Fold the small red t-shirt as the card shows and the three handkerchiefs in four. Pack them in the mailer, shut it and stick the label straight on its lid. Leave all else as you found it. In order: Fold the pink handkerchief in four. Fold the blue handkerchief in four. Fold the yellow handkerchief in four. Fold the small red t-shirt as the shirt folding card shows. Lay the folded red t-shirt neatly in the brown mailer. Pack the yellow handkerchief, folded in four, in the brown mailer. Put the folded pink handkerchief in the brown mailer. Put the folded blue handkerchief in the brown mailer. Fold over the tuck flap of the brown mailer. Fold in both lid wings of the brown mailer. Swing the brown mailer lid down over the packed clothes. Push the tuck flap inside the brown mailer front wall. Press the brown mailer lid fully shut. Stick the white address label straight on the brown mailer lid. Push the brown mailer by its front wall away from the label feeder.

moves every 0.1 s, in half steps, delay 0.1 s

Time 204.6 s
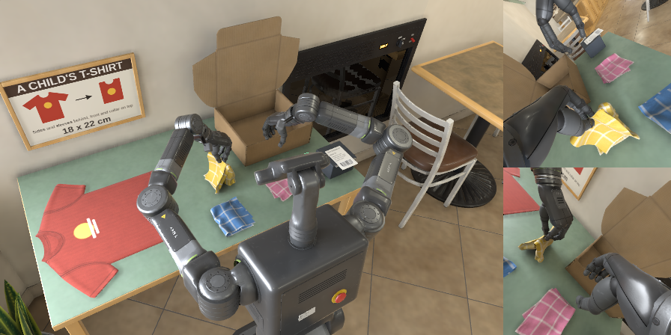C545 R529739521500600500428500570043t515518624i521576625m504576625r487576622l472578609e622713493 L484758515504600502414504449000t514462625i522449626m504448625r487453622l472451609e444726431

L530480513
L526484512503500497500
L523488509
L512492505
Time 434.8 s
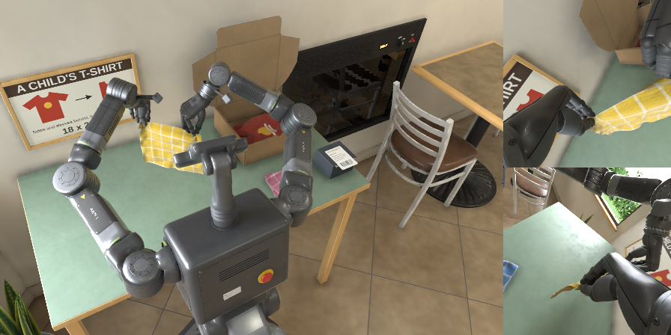C545 R459730516500600500412500452000t513541625i520553626m504551626r488547622l472549610e547712513 L415729527500600500491500400000t515462625i522450625m504453625r487453621l472451610e389710434

R497524505 L506514500502510499500
R499522498 L504516499502512499500
R498520491 L502518496500512500500
R496522483 L499520490500512500500e492510494
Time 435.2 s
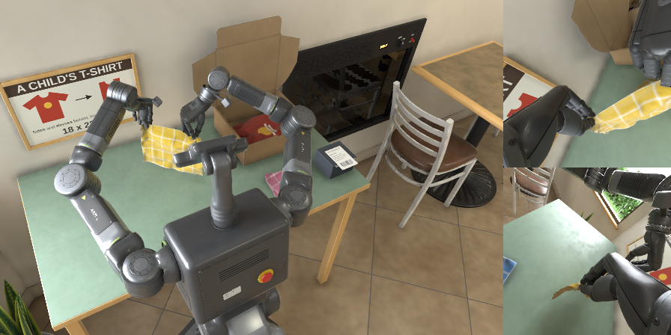C545 R459735517500600500412500452000t513541625i520553626m504550625r488547622l472549610e547715514 L416733528500600500484500401000t515462625i522450625m504453625r487453621l472451610e389713435

R493522474 L497522484500512500500
R492522467 L492524473500512500500
R491524463 L490526464500512500500
R491524463 L490526461502512499500
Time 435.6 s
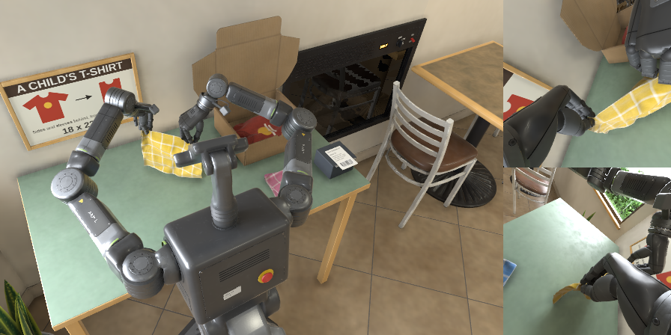C545 R457740512501600500412500452000t513541625i520553626m504550625r488547622l472549610e548717514 L415739524500600500475500403000t515462625i522451625m504453625r487453621l472451610e384717430

R493524464500498500500e503506500 L491528463500512500500
R491524465 L491526463500512500500
R493524464 L491524463500512500500
R493526464 L490526461499512498500
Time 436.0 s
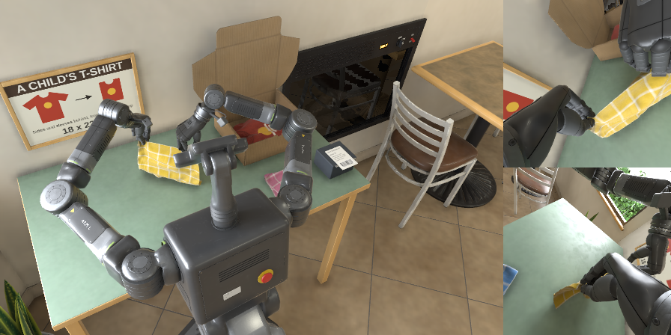C545 R455746505500600500413500451000t513541625i520553626m504550625r488547622l472549610e548719514 L413745517500600500466500406000t515462625i522451625m504453625r487453621l472451610e378722424

R493524464 L490526461499510498500
R493524464 L491526463500508500500
R493526464 L493526464500506500500
R494526466 L493526464
